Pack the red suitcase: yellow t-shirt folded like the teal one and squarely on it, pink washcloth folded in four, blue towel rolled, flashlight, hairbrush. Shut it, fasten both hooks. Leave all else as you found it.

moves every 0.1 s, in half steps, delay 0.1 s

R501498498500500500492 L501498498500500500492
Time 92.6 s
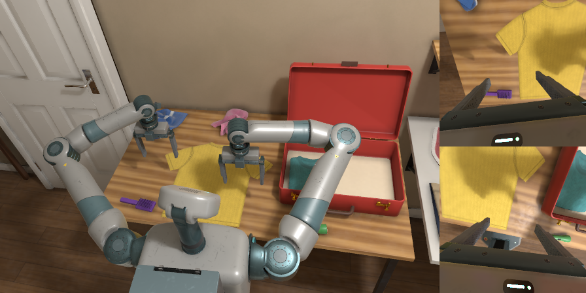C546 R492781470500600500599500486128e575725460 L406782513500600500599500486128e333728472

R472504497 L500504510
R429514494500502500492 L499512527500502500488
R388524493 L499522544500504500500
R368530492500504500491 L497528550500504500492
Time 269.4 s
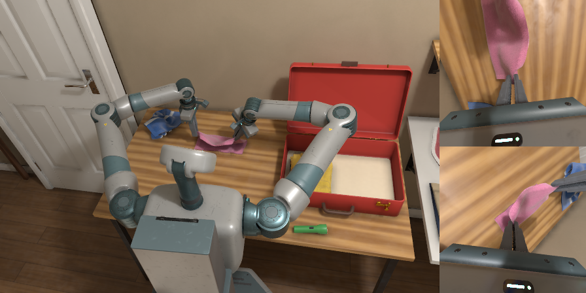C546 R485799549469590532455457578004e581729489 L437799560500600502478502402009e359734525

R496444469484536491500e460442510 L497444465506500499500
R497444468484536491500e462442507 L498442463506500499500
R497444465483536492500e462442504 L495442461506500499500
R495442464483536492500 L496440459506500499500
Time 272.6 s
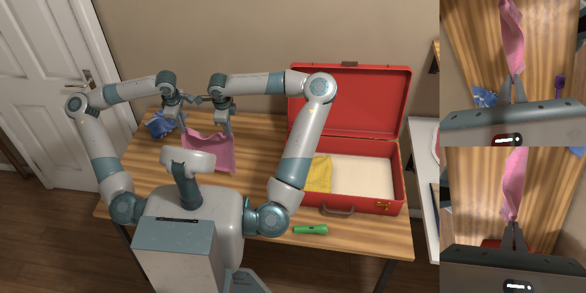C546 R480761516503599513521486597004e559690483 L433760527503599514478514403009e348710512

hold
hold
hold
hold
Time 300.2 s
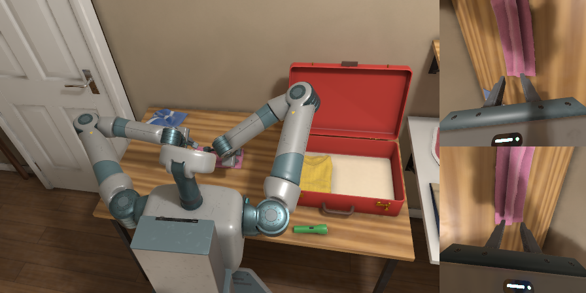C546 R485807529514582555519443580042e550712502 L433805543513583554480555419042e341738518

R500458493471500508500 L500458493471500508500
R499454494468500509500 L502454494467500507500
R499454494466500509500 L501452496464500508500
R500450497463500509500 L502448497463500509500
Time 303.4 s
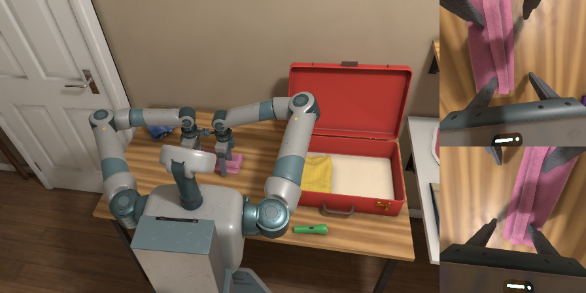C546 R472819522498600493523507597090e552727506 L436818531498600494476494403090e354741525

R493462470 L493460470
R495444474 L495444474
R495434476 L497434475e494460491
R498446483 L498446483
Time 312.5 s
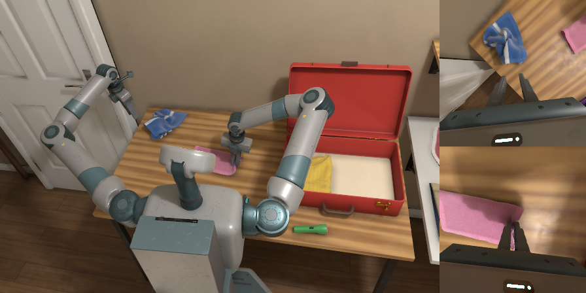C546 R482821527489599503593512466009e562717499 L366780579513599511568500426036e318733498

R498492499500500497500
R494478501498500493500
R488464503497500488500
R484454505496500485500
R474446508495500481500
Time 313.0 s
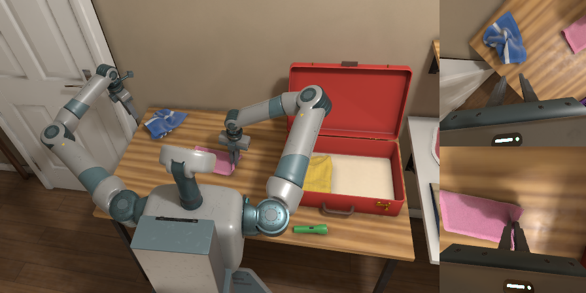C546 R480818528493600502594507466008e559715499 L366780580513599511568500426036e318733498

R466436512494500478500
R454432515493500477500
R445436519492500474500
R437444520491500476500e373476522
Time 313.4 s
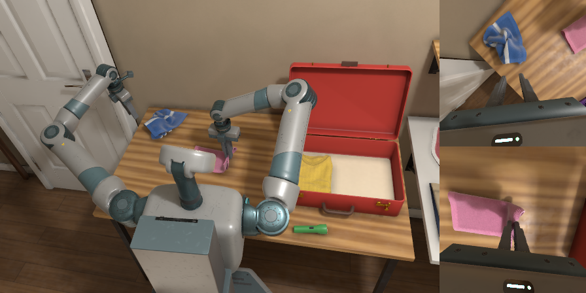C546 R475808530505600498594495466008e547709501 L366780579513599511568500426036e318733498

R434456520491500476500
R430468522493500477500
R429478521493500477500
R427490523494500478500
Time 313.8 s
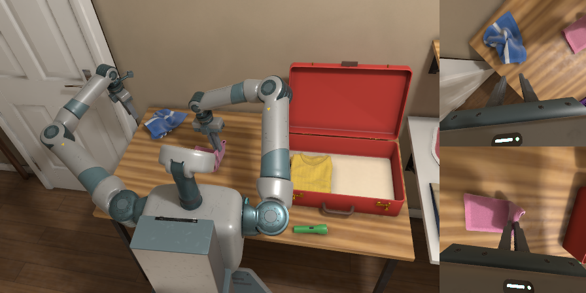C546 R463801534519598493592480467008e526705505 L366780579513599511568500426036e318732498

R429500524493500480500
R429512524493500480500
R433520522495500481500e372554506
R452518514e406540501
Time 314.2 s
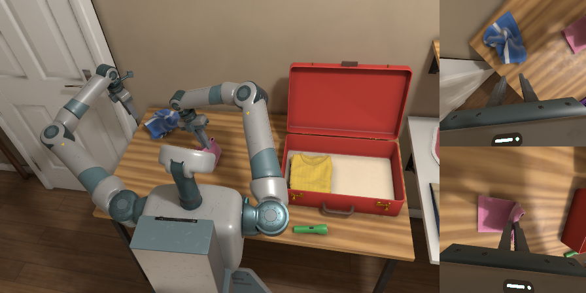C546 R451801538531594488589467468008e505711508 L366780580513599511568500426036e318732498

hold
R494502501501500498500
hold
hold
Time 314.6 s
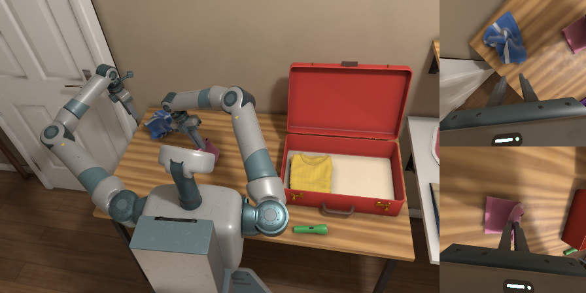C546 R446803540535593487587463468008e494715508 L366780579513599511568500426036e318733498

hold
hold
hold
hold
R486510505498500496500
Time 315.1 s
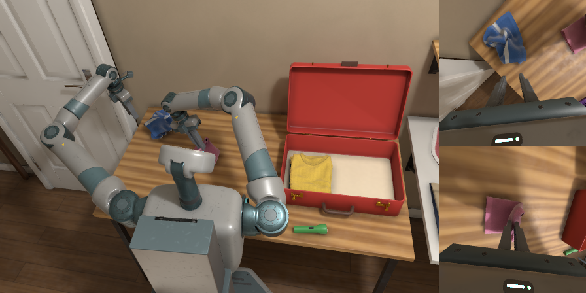C546 R446804540535593487587463468008e493715508 L366780579513599511568500426036e318733498

R469524511497500490500
R458536513496500489500
R459536511498500489500
R468534509499500492500e440566500
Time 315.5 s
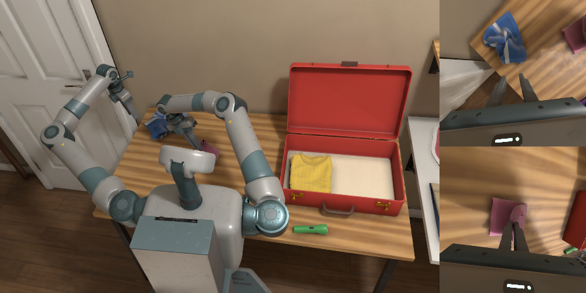C546 R441808542539591485585458469006e486721508 L366780580513599511568500426036e318733498

R478530506499500494500e464576508
R485530504499500494500e478590513
R490528503499500494500e489600514
R492528501e493592510
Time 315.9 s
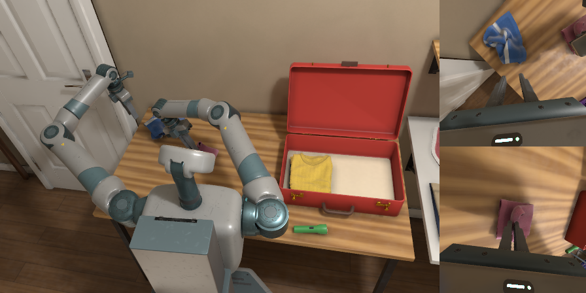C546 R437813543543589484584455469006e479732509 L366780579513599511568500426036e318732498

R496524499500500497500e494580508
hold
R501506498
hold
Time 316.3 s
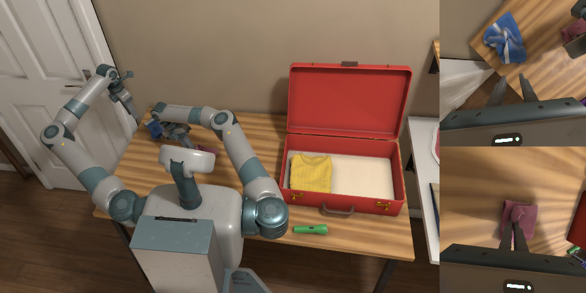C546 R436817544544588484583453470006e479745511 L366780580513599511568500426036e318732498

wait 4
R502498497
hold
hold
R502498497500500500504
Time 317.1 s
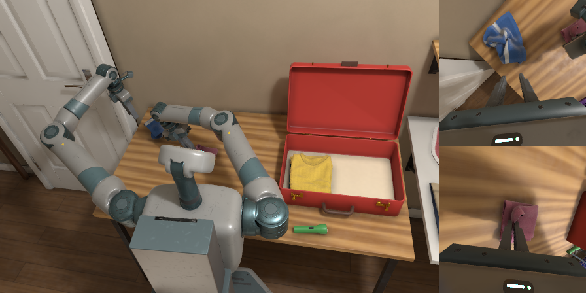C546 R436817544544588484583453470006e479745511 L366780579513599511568500426036e318732498

hold
hold
hold
R502496497500500500511
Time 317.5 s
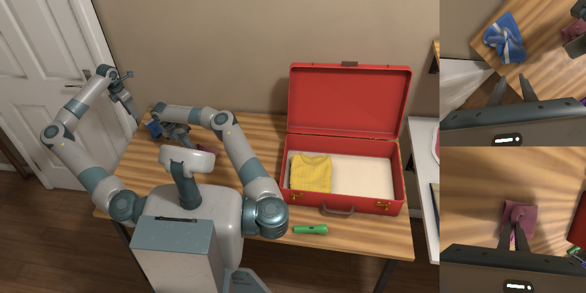C546 R436817544544588484583453470011e479745511 L366780580513599511568500426036e318732498

hold
R501494498500500500510
R500492500
R496490499500500503500e491508498
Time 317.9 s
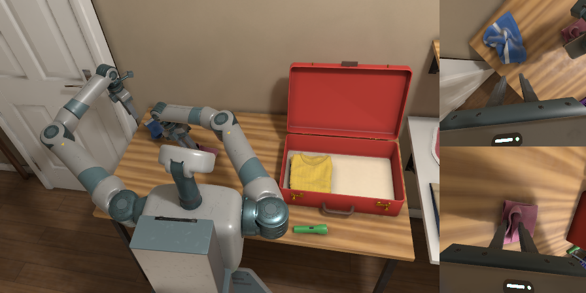C546 R436816544544588484583453470032e479745511 L366780580513599511568500426036e318732498

R489488502502500507500e496504499
R485486504504500511500e504500501
R481480505508500516500e514490505
R484476505509500522503
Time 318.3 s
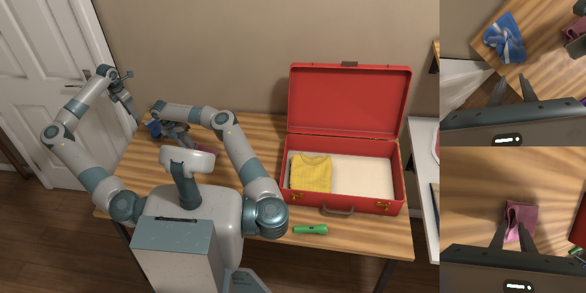C546 R434815544541590485585457469032e479745511 L366780580513599511568500426036e318733498

R485470504509500524500
R492466501510500530500
R496460499512500534500
R498464499511500531500
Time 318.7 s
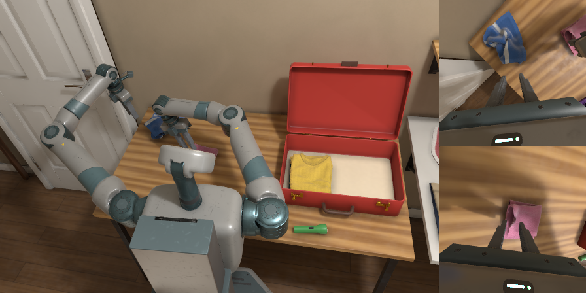C546 R431810545528596490590471467035e487742513 L366780580513599511568500426036e319732498

R501474498507500520500
hold
hold
R500498497
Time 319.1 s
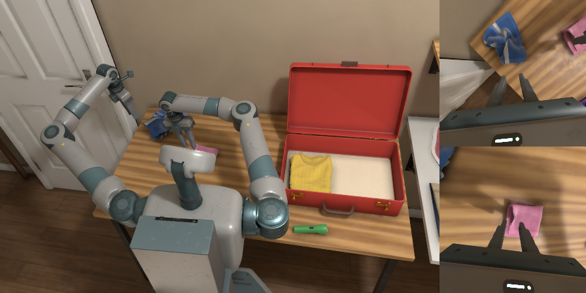C546 R431806546516599495593483466035e498739515 L366780579513599511568500426036e318733498

hold
R508498496500500503504
R536500489505500514500
R567502481509500527503
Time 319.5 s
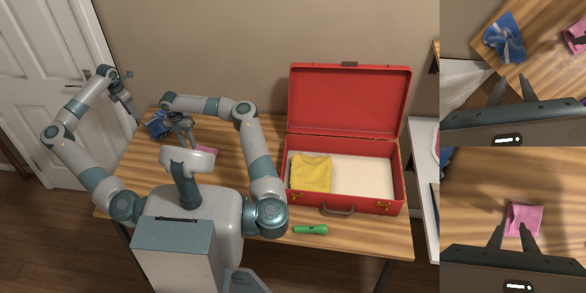C546 R431806545516599495593483466039e498739515 L366780579513599511568500426036e318733498

R589502475512500534500e679512505
R588504474512500534500
R572508474508500529500
R557514478507500523500
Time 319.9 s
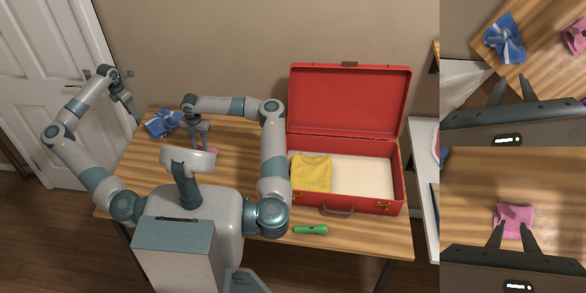C546 R445807542498600502594503466042e524740515 L366780580512599511568500426036e319733498

R547520481505500519500
R542524484505500516500
R535532487503500512500
R526534489503500510500
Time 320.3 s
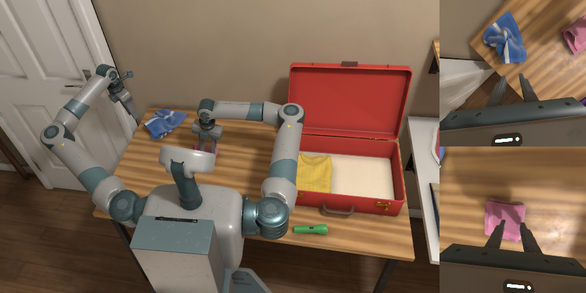C546 R452811539487599505593514466042e542745513 L366780579513599511568500426036e318733498

R514526491
hold
hold
hold
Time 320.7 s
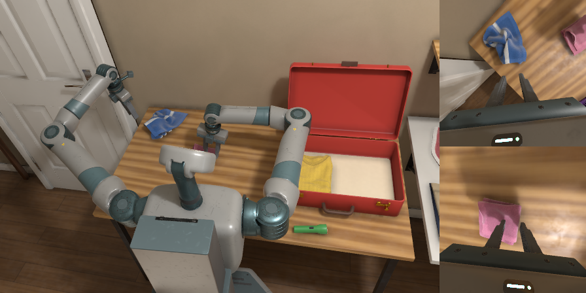C546 R455815538484598506593518467042e548749511 L366780580513599511568500426036e318733498

hold
R502504497
R506516495
R508526496
R508532496
R504530498
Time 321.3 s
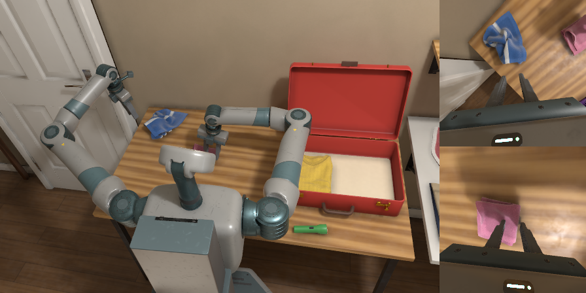C546 R455817538484598506593517467042e548751511 L366780579513599511568500426036e318733498

R501526498
R498520499
R501510498
R501504498
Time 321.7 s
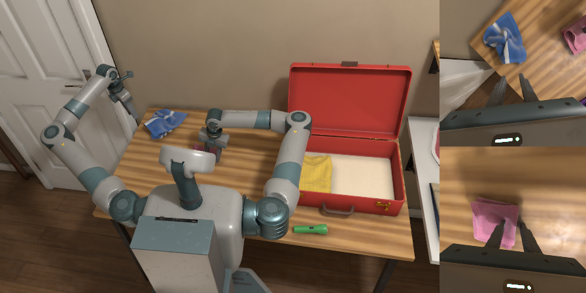C546 R455821538483598506593518467042e549754511 L366780579513599511568500426036e318733498

R501502498
hold
hold
hold
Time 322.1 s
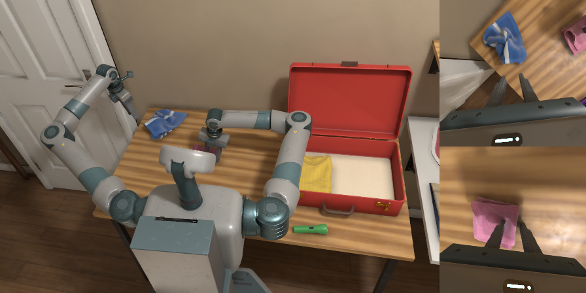C546 R455821538483598506593518467042e549754511 L366780579513599511568500426036e318733498

hold
R501504498498500499494
R498504499
R497504500498500499494
R497504500
R497504500501500498494
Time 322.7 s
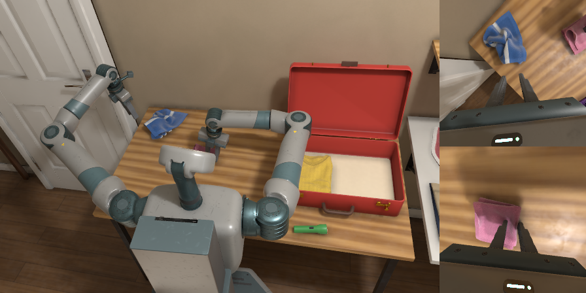C546 R455821538483598506593518467030e548754511 L366780579513599511568500426036e318733498

R496504499
R496504499501500498494
R494504501
R494504501498500499493
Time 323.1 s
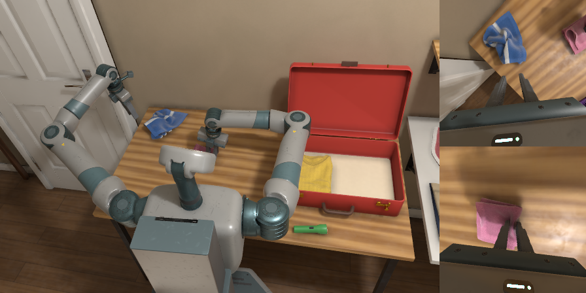C546 R454820538483598507593518467019e547753511 L366780579513599511568500426036e318733498

R494504501
R493504500498500499494
R493504500500500500500
R494506498500500500495
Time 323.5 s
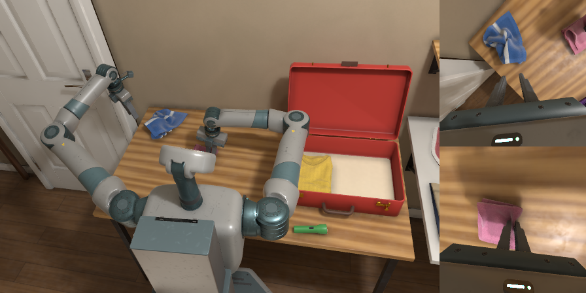C546 R453820539484598506593517467011e546753512 L366780579513599511568500426036e318733498

R496506499500500500495
R497506498
hold
R500504497
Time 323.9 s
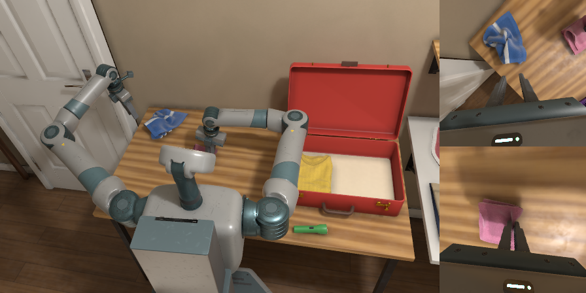C546 R452819539484598507593517467008e545753512 L366780579513599511568500426036e318733498

hold
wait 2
R489476502497500498500
R481448505495500494500
R477420507494500491500
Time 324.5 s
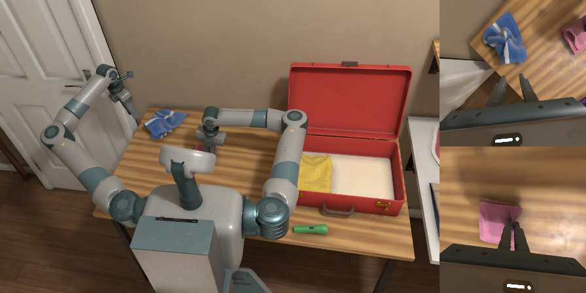C546 R452819539484599506593517467008e545752512 L366780579513599511568500426036e318733498

R481408505497502490500
R492406501496500492500
R501404498498500493500
R511402496498500493500
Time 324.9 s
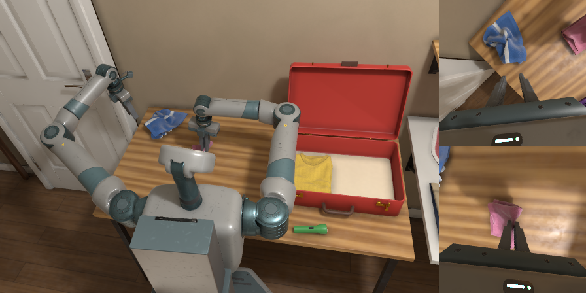C546 R449806541490599503593511466008e537743514 L366780579513599511568500426036e318733498

R516404492e490438493
R520408490499500494500e498438489
R526414489499500494500
R534420488498500496500
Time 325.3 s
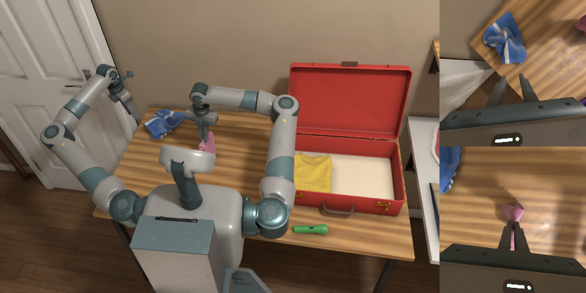C546 R451790540493600502594508466008e536733512 L366780580513599511568500426036e318733498

R546426485496500495500
R563430480496498495500
R578432476
R593434473499496494500
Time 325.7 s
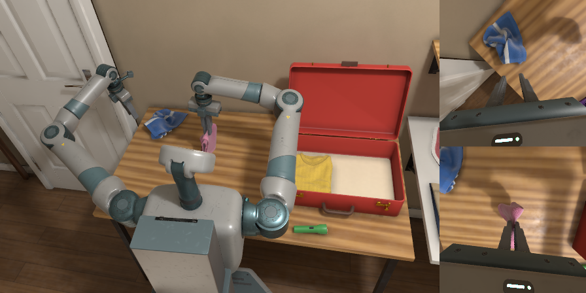C546 R457777538495600501594505466008e539725510 L366780580513599511568500426036e318733498

R606438470499496494500e576454460
R614444469499494494500e584446448
R618450467498494496500e589456445
R618462467e591474446
